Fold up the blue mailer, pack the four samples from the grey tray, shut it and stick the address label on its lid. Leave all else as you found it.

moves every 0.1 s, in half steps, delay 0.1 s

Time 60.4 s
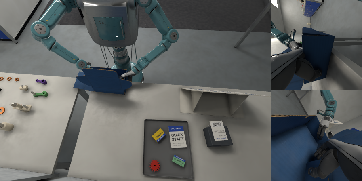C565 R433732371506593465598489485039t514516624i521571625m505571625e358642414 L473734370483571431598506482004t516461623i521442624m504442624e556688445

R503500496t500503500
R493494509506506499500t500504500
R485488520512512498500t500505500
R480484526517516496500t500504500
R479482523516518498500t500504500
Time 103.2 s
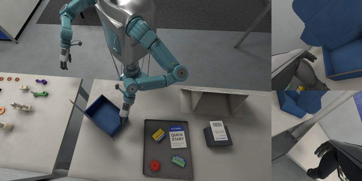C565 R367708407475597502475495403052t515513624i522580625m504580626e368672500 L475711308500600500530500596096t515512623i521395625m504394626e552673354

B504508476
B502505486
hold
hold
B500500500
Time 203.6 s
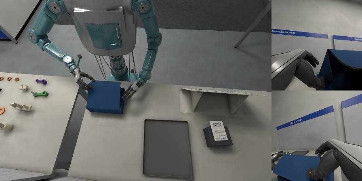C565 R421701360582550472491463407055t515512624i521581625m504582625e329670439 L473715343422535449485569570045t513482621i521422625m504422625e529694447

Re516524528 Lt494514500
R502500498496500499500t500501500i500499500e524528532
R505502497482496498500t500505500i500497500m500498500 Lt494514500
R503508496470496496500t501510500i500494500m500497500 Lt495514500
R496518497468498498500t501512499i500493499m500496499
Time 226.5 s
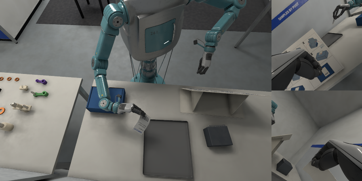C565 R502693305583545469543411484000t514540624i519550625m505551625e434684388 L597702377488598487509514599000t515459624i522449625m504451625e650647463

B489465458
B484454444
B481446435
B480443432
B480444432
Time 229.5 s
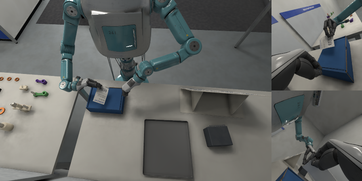C565 R437702356589546493546411496000t516540624i522551626m504551625e375687424 L474707343481598494577519561000t515459624i522449625m504451625e570658387

R502546502 L426508478498522502500
R486538502 L428508478498522502500
R477530503500500502500 L428506478496520501500
R475526503499500504500 L432506481496518499500
R478524501501500506500 L455504486498512500500
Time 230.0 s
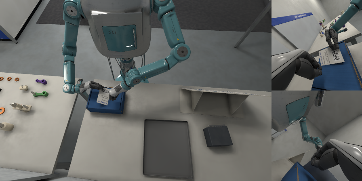C565 R435711357589546493546411496000t516540624i522551626m504551625e377688423 L457709338479598495586521546000t515459624i522449625m504451625e556656379

R482522500501500508500
R490514501
hold
hold
hold
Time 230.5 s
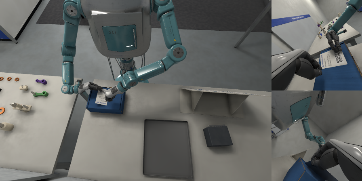C565 R432715357587549493549413496000t516540624i522551626m504551625e376687422 L453709337479598496588520543000t515459624i522449625m504451625e550656376

hold
hold
R502500500 L502500500
R504500501
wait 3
R500500500500500502500t501506498i499496498m500498499 L466504497499506496500
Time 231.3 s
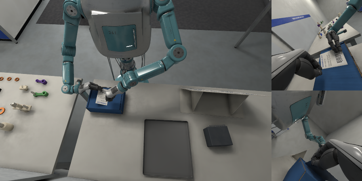C565 R432715357587550493549413496000t516540624i522551626m504551625e376687422 L454709337479598496588521543000t515459624i522449625m504451625e551656376

R502500502501500504500t500501500i500499500m500499500 L432510493497512494500
R502500502501500506500t500499500i500501500m500501500 L415512490495516491500
R502498500t500498500i500502500m500502500 L422514492495514491500
R504496499499500504500t500498500i500502500m500503500 L450526493497508494500e436498497
R504496499499500506500t500497500i500503500m500503500 L480540497e465508505
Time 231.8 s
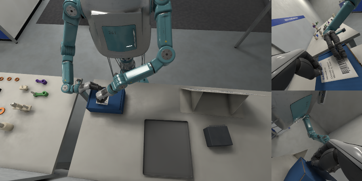C565 R432715357585553494552415496000t516539624i522552626m504553625e375687423 L437712335485599495593516533000t515459624i522449625m504451625e530655373

R502498498t500490500i500511500m500509500 L496540499
Rt500489500i499510500 L496534501
Rt500489500 L496526499
R500500500m500503500 L500524502t501495499i499504499
R497502504502504502500i500500499 L500526500t501491497i499508497m500503499
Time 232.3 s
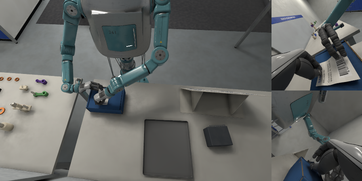C565 R433715357583555493555416496021t515527624i521563626m504562625e374686423 L436718335485599495593516532000t515459624i522449625m504451625e527657374

R496500512503506508500 Lt502488496i499510497
R497500522502510512500t501500500 Lm500503498
R496498528504512517500t503502499 Lt501490496i499508496
R497498536505516521500t507503500
R499494540505518523500t508505500
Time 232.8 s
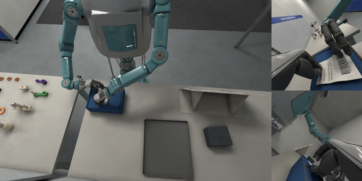C565 R433715361577563488563423490023t512525624i522562625m504563625e368684434 L435719335485599495593516532000t515455622i522448626m504451624e527657374

R501490534505520523500t502505500
R502486527505518521500t499505500e467472550 Li498510496
R502488514
R499496504501504504500
hold
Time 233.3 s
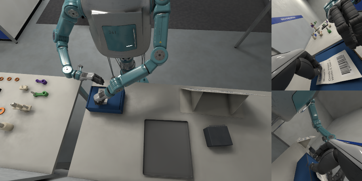C565 R433713369563575481572434478017t515531624i522562625m504563625e361678445 L435719335484599495593517532000t515455622i522448626m504451624e527657374

hold
hold
hold
hold
R499502496
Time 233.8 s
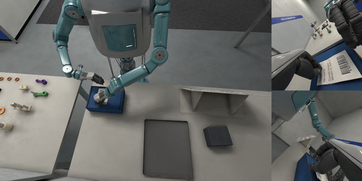C565 R433713368562576481572435478016t515531624i522562625m504563625e361678445 L435719335484599495593517532000t515455622i522448626m504451624e527657374

hold
hold
hold
R501496464502514498500t500503500i500497500m500495500
R503492430503526496500 L506518499
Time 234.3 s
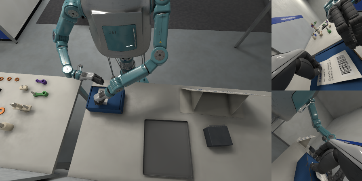C565 R433713366562576479571434475015t515532624i522562625m504562625e361679444 L435719335484599495593517532000t515455622i522448626m504451624e527657374

R512498413503532494500t500503500
R517508416503532496500t500503500i500497500m500495500 L504516499
R515520435502522498500t500503500i500497500m500495500
R508530459t500503500i500497500m500495500 L504514499
R501534478t500503500i500496500m500495500
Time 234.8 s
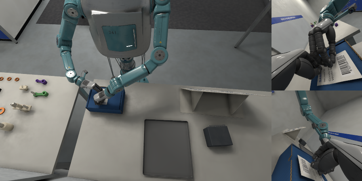C565 R436715347559574468563433460004t515536624i522557625m504554625e368684436 L435719335485599495593516532000t515455622i522448626m504451624e527657374

R499530490t500503500
R503518510500500500500t500502501i500496501
R504512527t499499502i500496501
R505510537t500498502i499495500
R503508539t501496501i499495498m500498499e499500536
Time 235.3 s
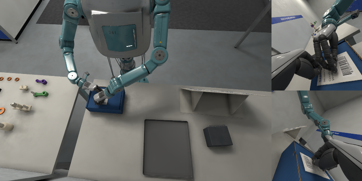C565 R436719350559574467562433460000t514545623i522554627m504552626e369685439 L435719335485599495593516532000t515455622i522448626m504451624e527657374

R503506539t501501499i499492497m500497498
R503506537t502506498i499490496m500496498 L506514501
R501506522t502510497i499489496m501495498 L506512513
Rt501502500i499494498m501498499 L506512527
Rt501498500i500496498 L505512539
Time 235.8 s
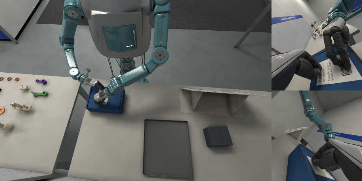C565 R437719357559574468562433460000t514546623i521553626m504551625e369685445 L435719337485599494593516532000t514454622i522448626m504451624e529658374

Ri500496498m500499499 L503510541
Ri500496499 L502510543
R499498504t501500499i499495498m500498499 L503504539
R493476509t501505498i499492497m500496498 L511482524
R480452513500502500500t501508497i499491496 L521456507
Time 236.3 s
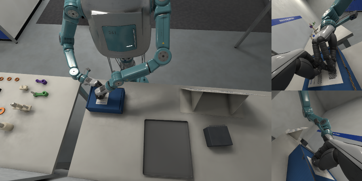C565 R437719357559574468563433460000t515543622i522552626m504550625e369685445 L436719345485599495593515532000t515455622i522449625m504451624e532660376

R449446515502508502500t501500499i500500499m500503500 L550448501502490502500t501500500i499502499m500496501
R417452517504516503500t500484501i501515501m500515501 L580458503503480505500t501515502i501487501m500485502e588490508
R403456517504522503500t500474501i500523501m500520501e462450559 L598466507505474505500t500525502i500479501m500480502
R401456517502524502500t500475502i500523501m500521501 L600464507506472503500t500524501i500481500m500479500
R399458517501522504500t500485501i499514500m500514500 L598468509506472503500t500515500i499486499m500486499
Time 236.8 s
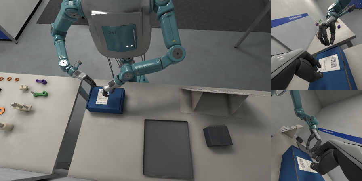C565 R418706361553576462558435451024t515527623i522567626m504565626e358674454 L453707347483598495587517546022t515472625i522435626m504436626e550657377

R399458517503522505500 L598466507506474503500
R399460517504522503500i499501499 L598468507506474503500m500497500
R405462515502522502500e499466550 L598466507504474503500
R438476510502514502500t500501500e504482533 L598468507505474505500
Ri500499500 L592470506505476505500
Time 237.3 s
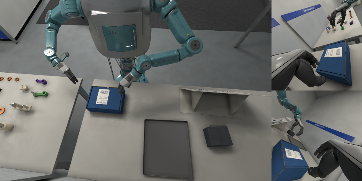C565 R393695365543578455549438439043t515517624i521576625m504575625e353661468 L479698349481598494573518566042t515482624i521425625m504425625e573655388

R496500499 L558482504504484501500
L520494501
hold
L498500500500500500500
hold
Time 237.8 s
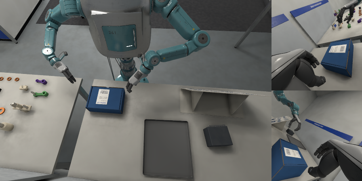C565 R392695365542579455549439438042t515518624i521575625m504575625e353661470 L489695349481598494566517573042t515482624i521425625m504425625e583652395

hold
hold
hold
R500500502
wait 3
R528512475500496500500t500504500i500495500m500495500 L467512506493504505500t500494500i500504500m500505500
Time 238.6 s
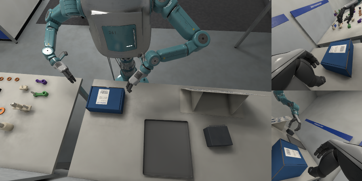C565 R392695366542579455549439438042t515518624i521575625m504575625e353661470 L489695350481598494566517573042t515482624i521425625m504425625e583652395

R553524451500490500500 L434524513486506510500
R563530438500486500500t500504500i500495500m500495500 L419532515484508514500i500504500
R563530440498486500500t500504500i500495500m500495500 L419530515482508514500t500496500i500504500m500505500e452556500
R564528442498486500500i500495500m500495500 L419530517482508514500t500496500i500504500
R565528440500486500500t500503500i500495500m500495500e519542416 L419530519482508514500i500504500m500504500
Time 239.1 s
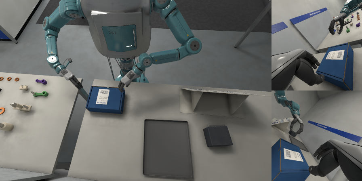C565 R404701354546578458554438443032t515522624i521569625m504570625e351665454 L473700352472595485567530567031t515476624i521430625m504430625e574663394

R565528438500486500500t500504500i500495500m500495500e529546417 L419530515484508514500t500496500i500504500m500505500
R565528440498486498500i500495500m500495500e537544420 L419530515484508514500t500496500i500504500
R565528440498486498500t500504500i500495500m500495500e543540421 L421530516482508514500t500496500i500504500m500505500
R562530444500486500500t500504500i500495500m500495500e548536426 L425532516484508512500t500496500i500504500m500505500
R547538466t500504500i500495500m500495500 L446540511489506509500t500496500i500504500m500505500
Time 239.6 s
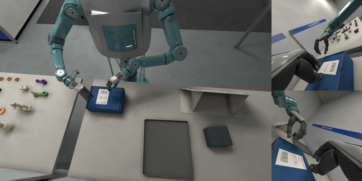C565 R423709337552577465561437452018t515528624i521561626m504561626e361678429 L449709356458587472567550555017t515470624i521437625m504438625e555680400

R526546487t500504500i500494500m500494500 L471548506495502503500t500496500i500504500m500505500
R512544500t500504500i500494500m500494500 L490546503t500496500i500505500m500505500
R506534503t500504500i500494500m500494500 L496538497t500496500i500505500m500505500
R502522516500500500500t500503501i500495500m500495500 L496522483t500496500i500505500m500505500
R504514531t500500501 L498514467t499498501i500505500m500505500
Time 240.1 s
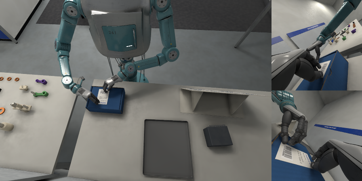C565 R428717335553578466562437453001t515537623i521554626m504553626e367682427 L443718357456585470567553552004t516462624i521442625m504445625e550685404

R505510541t501498502 L498508457t499500501i500505500
R504508543t501498502 L498506455t498501502i500505500
R504508543t501499502 L498506455t498504501i500503499
R502506543t501499502m500499499 L498506453t498499499i499507497m500502499
R502506543t501497501i499496499m500498499 L500506454t499495498i499510497m500503499
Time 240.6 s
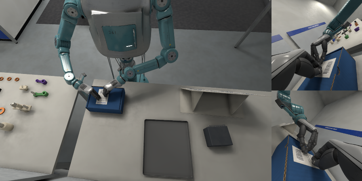C565 R429719344553577466562437453000t514544623i522553626m504551626e365682435 L442719348455584471567554552000t517456624i522445627m504450625e548682399

R504506543t501500500i499494498m500497498 L498504455t499490497i498512496m500504498
R504506543t501503499i499491497m500496498 L498504455t499494498i499510497m500504499
R504506543t502507497i499490496m501495497 L498504455t499497499i499507497m500502500
R502506543e501496538 L500504456m500499500
R503500541t502503498i500494497m501496498 L500500458m501501499
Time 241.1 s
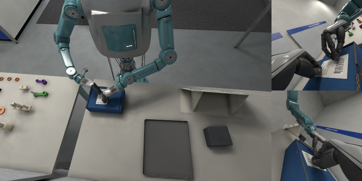C565 R430719356553578466562437453000t513545623i521551626m504551625e362680446 L441719336455584471567553552000t516455623i521446626m504453625e543677391

R496478530t502498500i500498499m500498499 L508478469i499508497m501500499
R482454516t501498500i501500500m499499500 L520454485
R454444512500506500500t501494501i501508502m499506501 L546448504502496498500t499503500i500501499m500493501
R429450515500514500500t500484501i501519503m500517501 L570458520507494495500t499516501i500488500m499482502e577466494
R417456517500518500500t501478500i502525501m500521500 L585464528509494493500t499524501i501480500m500479502e587462502
